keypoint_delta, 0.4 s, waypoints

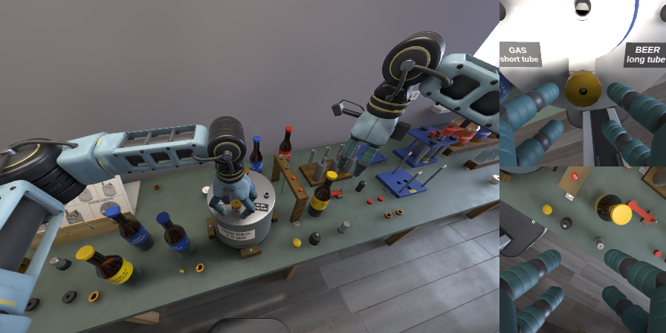R 253 299 312, 0 100 0, 65 0 76, 35, tips 18 -26 131, 19 26 131, -19 26 131, -19 -26 131. L -40 413 255, 0 100 0, 99 0 -16, 39, tips 19 28 131, 19 -28 131, -19 -25 131, -19 25 131. Base. Head 0 45. Camera 1369, 0 71 70, 100 0 0

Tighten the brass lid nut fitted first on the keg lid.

R500500500503500503497500496t500500500i500499499m500500500r500500500 L501466534488500481510500518t500500500i500500500m500499500r500501500
